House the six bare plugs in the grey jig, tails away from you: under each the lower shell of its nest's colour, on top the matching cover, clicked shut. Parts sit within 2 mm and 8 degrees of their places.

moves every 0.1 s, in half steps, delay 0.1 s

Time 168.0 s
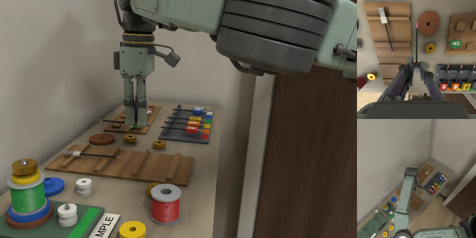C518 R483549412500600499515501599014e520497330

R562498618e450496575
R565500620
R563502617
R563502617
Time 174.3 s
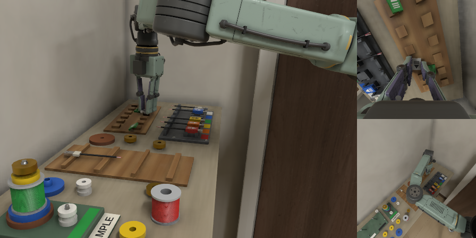C518 R479558467500600500412500548020e503493380

R553454515500546500500
R576466524500566500500
R588484527500578500500
R594494529498584499500
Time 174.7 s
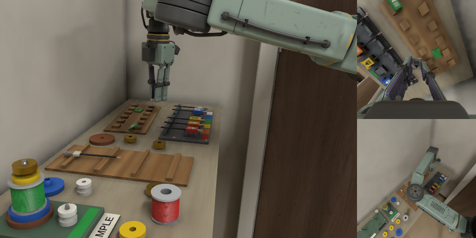C518 R490550471500600501434499575020e503490381

R594508526498584499500
R593518528500582500500
R581524524500572500500
R570522522499562497500
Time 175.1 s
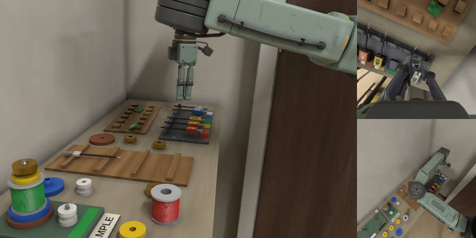C518 R509552476499600500486500599020e503492387

R550518515499544497500
R533512508500528500500
R515506503500512500500
hold
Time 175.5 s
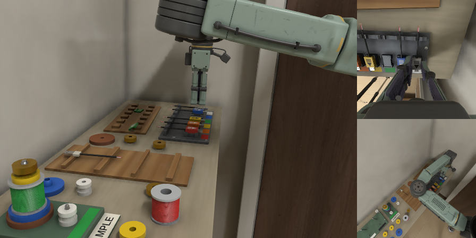C518 R519555479500600500515500599020e503494390

hold
hold
R500504500
R501508498
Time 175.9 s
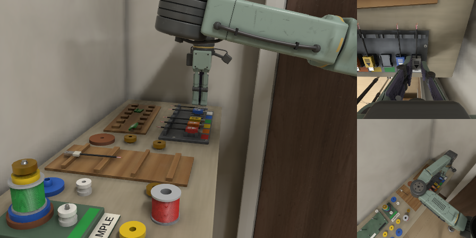C518 R519555479500600500515500599020e503495390

R503510499
R500510500
R500510500
R500508500
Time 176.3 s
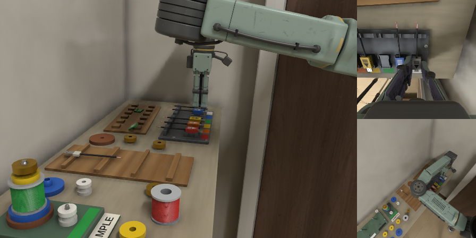C518 R519558479500600500515500599020e502496390

hold
R500502500
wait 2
R500510500
R500516500
R500522500
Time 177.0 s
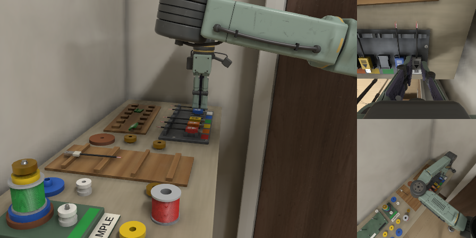C518 R519558479500600500515500599020e502496390

R500526500
R500526500
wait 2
R500516500
R500508500
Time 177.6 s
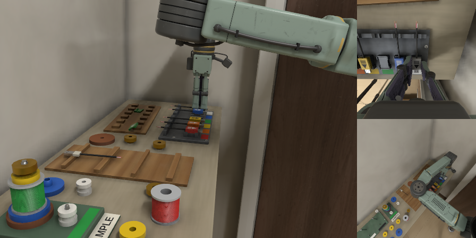C518 R519558479500600500515500599020e502496390

R500504500
R500500500500500500510
R500500500500500500506
hold
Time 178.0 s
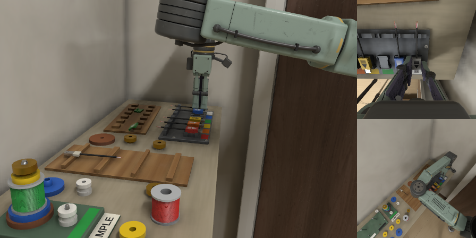C518 R519558479500600500515500599026e502496390

hold
R500498500
R500490500
R497482501500498500540
R487476501500478500540e501492498
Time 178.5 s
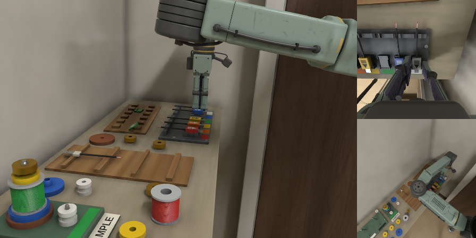C518 R519557479500600500515500599027e502495390

R477474501497456501540e502490501
R464472499496430499540e503480502
R457472502496414499540e505474503
R450478502496402499534
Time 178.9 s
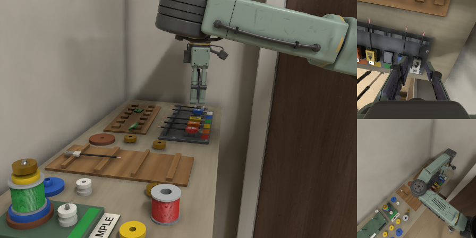C518 R514552479501600498479502598050e503491390

R452490503495402497500
R453496501495404497500
R453496501497404498500
R451496500498404496500
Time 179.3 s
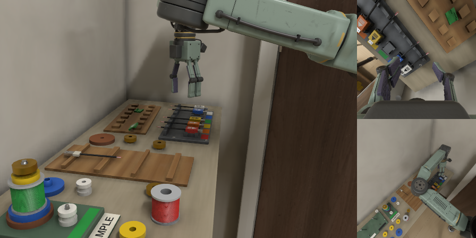C518 R504549479505600496422506562080e504489391

R450498502498402496500
R452502503499404494500
R452506503501404496500
R451508500501404496500
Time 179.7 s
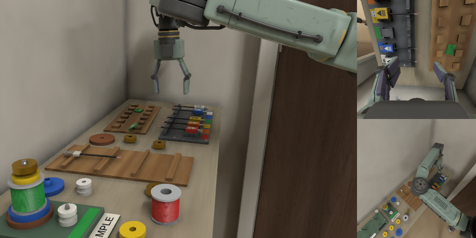C518 R494549480510599500401510498080e504488391

R452508503502404497500
R451508505502402497500
R452508503502404497500
R450512502505402496500
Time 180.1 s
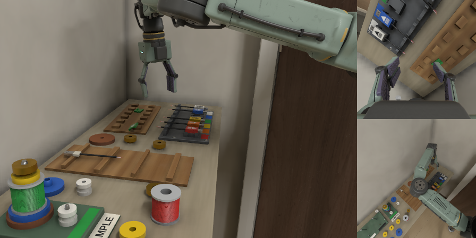C518 R484551481510599508424513436080e504487389

R452514503506406499500
R457516502506418499500
R467514502503434499500
R477514498503456499500
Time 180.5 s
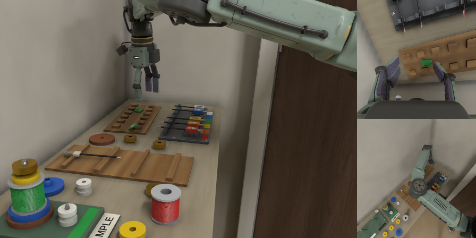C518 R476553481505599515470516406080e504487387

R487510501502476501500
R494508501500490500500
hold
R500500500500500500500
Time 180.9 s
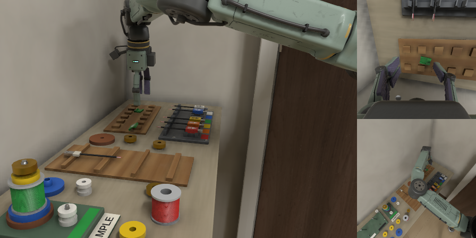C518 R472556481502599517491517402080e504487387

hold
hold
hold
R500518500
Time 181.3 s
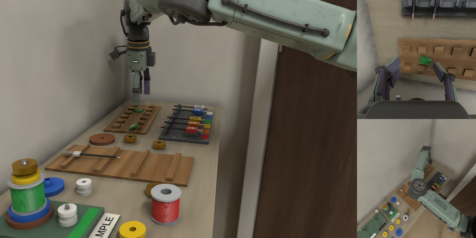C518 R472555481502599517491517402080e504487387

R500534500
R500536500
R500520500
R501510503
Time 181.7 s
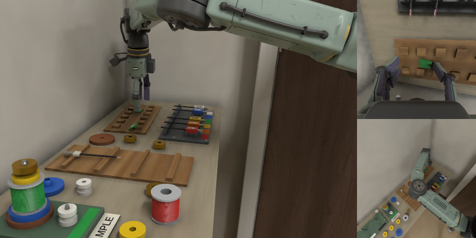C518 R472561481502599517491517402080e503489387

R502504508
R501500513
R501500513
R500500510
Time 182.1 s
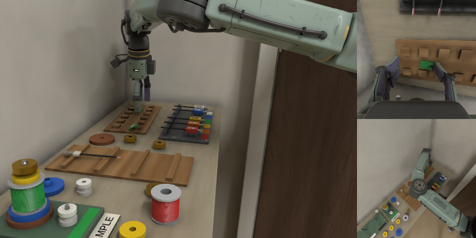C518 R472562483502599517491517402080e503490389

R502498508
R501492506
R500482500
R499470497
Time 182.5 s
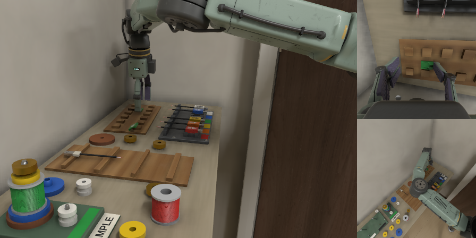C518 R473561484502599517491517402080e503490390

R499464497
R500474500
hold
hold
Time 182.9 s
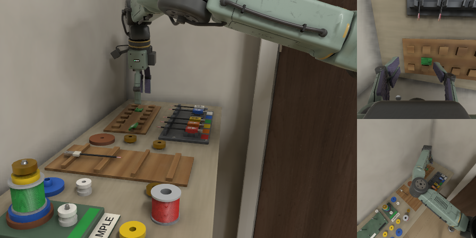C518 R472555484502599517491517402080e504487389

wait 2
R499502494494500501460
R498504489489500502460
R496508481482500502460
R495510475477498501462
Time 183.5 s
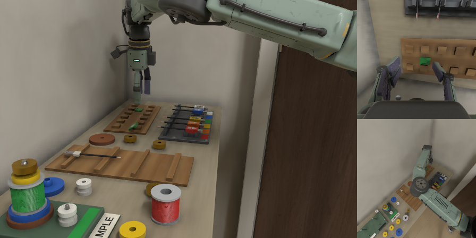C518 R472555483501599512491512401070e505486392

R498510479480498501500
R498504489487500501500
R499502494
hold
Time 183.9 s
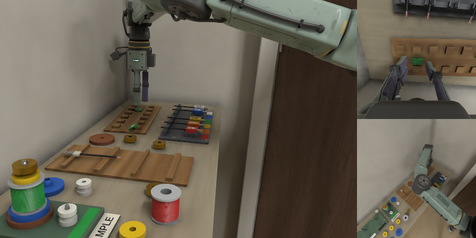C518 R471557479500600500491500400036e505485395

hold
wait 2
R500520500
R500536500
R500532500
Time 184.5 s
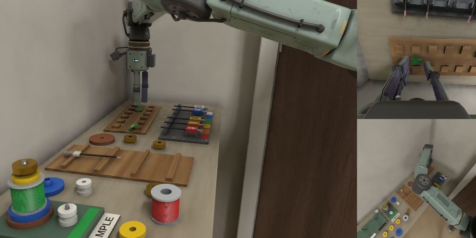C518 R471558479500600500491500400036e505486395

R500514500500500500489
hold
hold
hold
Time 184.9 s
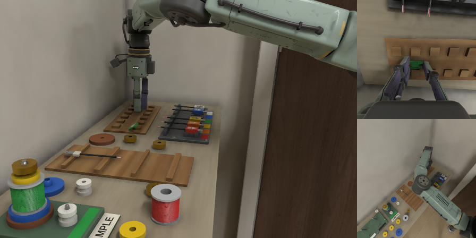C518 R472562479500600500491500400030e504488396

hold
R500502500500500500493
R500498500
R500486500500500500504
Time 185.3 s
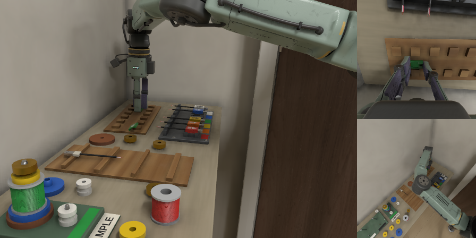C518 R471562479500600500491500400029e504488396

R503470499500502500500
R517458493500516500500
R533456484500536500500
R554456474500558500500
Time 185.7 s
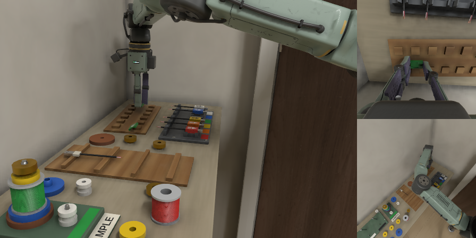C518 R474556478500600500484500401029e505483392

R569460467498574499500
R578474464498582499500
R579488463498586499500
R579500463498584499500
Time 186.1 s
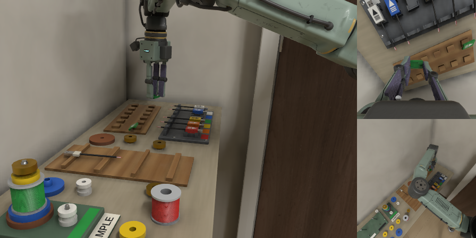C518 R488549471499600500437500422029e506479382

R579502463498586499500
R578512464499584497500
R577522466499584497500
R570528469499576497500
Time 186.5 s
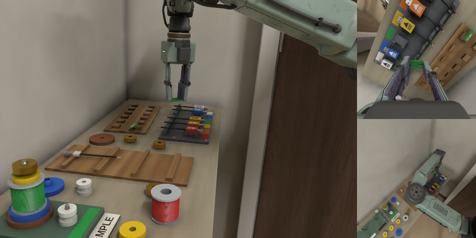C518 R502550465499600500406499465029e507479375

R561528472498564499500
R543522481500544500500
R525516488500526500500
R512508494499514497500
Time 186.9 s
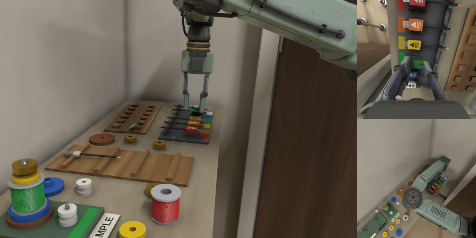C518 R515556459499600500401499512029e506483369

hold
R500500500500500500500
hold
hold
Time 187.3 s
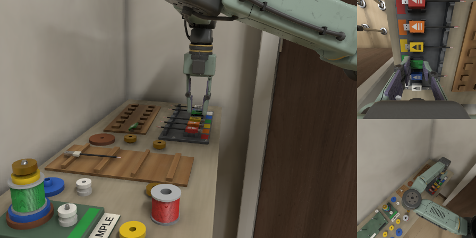C518 R516556458500600500401500515029e506484369

R499506502
R499510502
R500512500
R500510500
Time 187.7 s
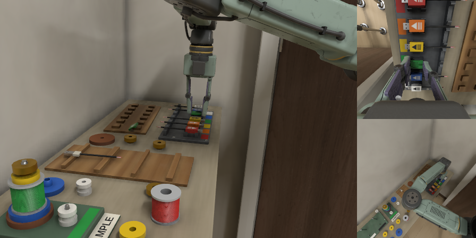C518 R515557458500600500401500515029e506484369

hold
R500504500
hold
hold
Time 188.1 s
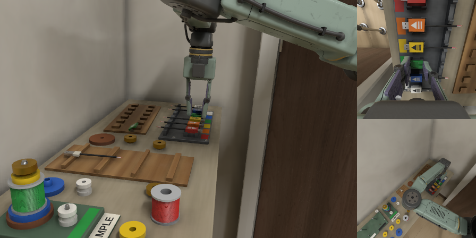C518 R515559458500600500401500515029e506485369

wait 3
R500500500500500500510
R500500500500500500506
hold
hold
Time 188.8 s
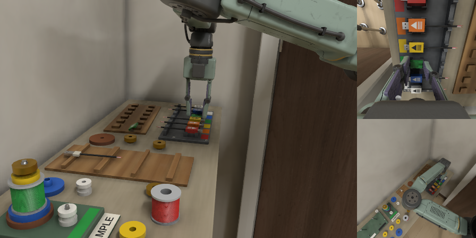C518 R515559458500600500401500515035e506485369

R500496500
R500488500
R491478489500506500485
R474474470500518500500
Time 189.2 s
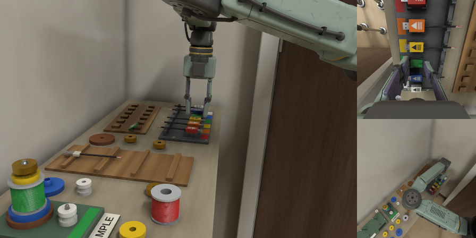C518 R515557458500600500401500516032e506484368

R450470446500532500500
R432466426500546500500
R419470413500554500500
R414480406500558500500
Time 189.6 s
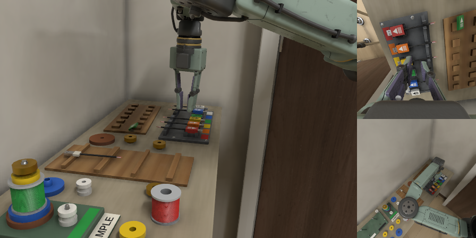C518 R502550444500600501410500544021e510485354

R414492404498558499500
R412496402497558501500
R414498404499558502500
R412500405499560502500
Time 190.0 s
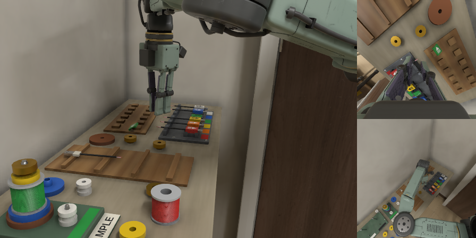C518 R485549424500600500435500576021e516490339

R416502407499558502500
R414504406499558502500
R414510406500558500500
R415518409499558502500
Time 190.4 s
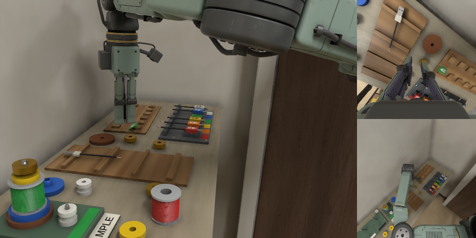C518 R467549405500600501471499596021e519495332

R425526419499552502500
R439532431499544502500
R455530452499532502500
R474522475499518502500
